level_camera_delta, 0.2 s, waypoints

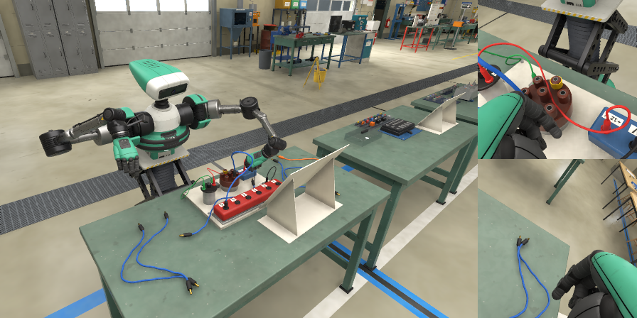R -363 597 948, 1 100 0, 52 -1 -85, 16, tips 15 25 124, 16 68 125, 6 44 74, -10 40 66, -21 39 60. L 102 777 1330, 3 90 43, 99 -9 11, 19, tips 15 -23 124, 15 -71 125, 7 -43 74, -10 -40 66, -21 -39 60. Base. Camera 917, 2 48 88, 100 -4 0

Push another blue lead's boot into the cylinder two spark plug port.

R500500500500500500499t500500500i500500500m500500500r500500500l500500500 L503539488507500501501t500500500i500500500m500500500r500500501l500500499 B500500500
